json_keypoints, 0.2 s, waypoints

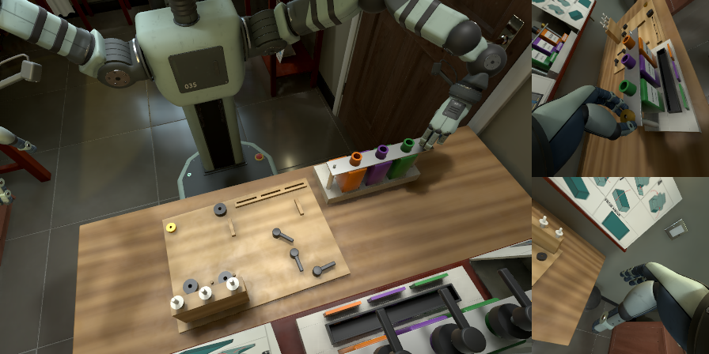R 476 -329 1138, 1 1 -100, 96 -29 1, 81, tips 13 -10 103, 18 89 104, 3 90 105, -11 90 102. L 493 508 931, 0 1 -100, -59 81 1, 20, tips 15 -23 105, 20 -56 105, 5 -55 105, -8 -34 51. Base. Camera 852 -2 1536, -52 12 -84, 28 96 -3
{"right": {"points": [474.9, -329.6, 1258.0, 427.6, -314.5, 1137.7, 523.9, -343.5, 1138.2], "thumb": [12.5, -10.3, 103.3], "index": [17.7, 89.0, 104.3], "middle": [3.3, 89.6, 105.3], "ring": [-10.5, 89.9, 102.2]}, "left": {"points": [493.5, 506.5, 1051.5, 481.1, 523.9, 931.7, 504.7, 491.6, 931.3], "thumb": [14.8, -22.5, 104.6], "index": [19.6, -55.7, 105.0], "middle": [4.8, -54.6, 105.0], "ring": [-8.1, -33.8, 50.9]}, "base": [0.0, 0.0, 0.000]}

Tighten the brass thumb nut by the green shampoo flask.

{"right": {"points": [475.6, -329.5, 1257.7, 428.0, -314.4, 1137.6, 524.4, -343.4, 1137.9]}, "left": {"points": [495.0, 505.9, 1051.0, 479.5, 520.7, 931.2, 508.5, 492.9, 930.8], "thumb": [14.2, -22.0, 104.5], "index": [18.5, -55.1, 104.8], "middle": [4.9, -55.2, 104.8], "ring": [-8.1, -33.9, 51.1]}, "base": [0.0, 0.1, 0.000]}
